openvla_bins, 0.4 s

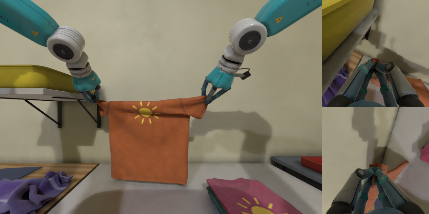R 176 -29 452, -15 68 72, -56 54 -63, 0, tips 0 -8 124, 6 0 128, 0 5 127, -9 0 126. L -263 -36 485, -10 59 80, 34 -74 59, 0, tips 0 3 122, 8 0 127, 0 -10 125, -6 0 127. Base. Head 0 0. Camera 309, 0 -100 0

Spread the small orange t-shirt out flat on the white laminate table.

128 127 128 128 128 128 0 128 128 128 128 128 128 128 128 128 128 128 128 128 128 128 128 128 128 0 128 128 128 128 128 128 128 128 128 128 128 128 128 128 128 128 128
